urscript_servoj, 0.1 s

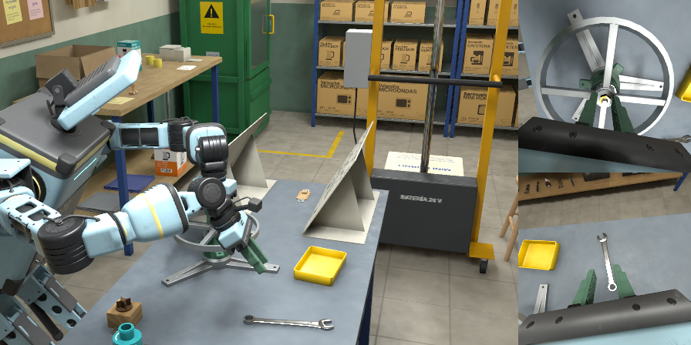R joints 120 47 -81 85 -111 72 39, 694 -316 161, 58 0 -82, 0 -100 0, 32. L joints 122 1 -81 69 -90 100 140, 542 -42 132, 0 0 -100, 95 -31 0, 26. Torso joints 383. Base. Camera 816 -1514 847, -10 93 -36, 99 10 0
servoj([2.1004, 0.8244, -1.4128, 1.4751, -1.9429, 1.2575, 0.6763]) # right
rq_move(181) # right
servoj([2.1275, 0.0156, -1.4086, 1.1998, -1.5791, 1.7433, 2.4465]) # left
rq_move(195) # left
set_torso([0.383])
set_base([0.000, 0.000, 0.0000])

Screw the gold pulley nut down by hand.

servoj([2.1276, 0.0157, -1.4086, 1.1999, -1.5791, 1.7432, 2.4479]) # left
rq_move(255) # left
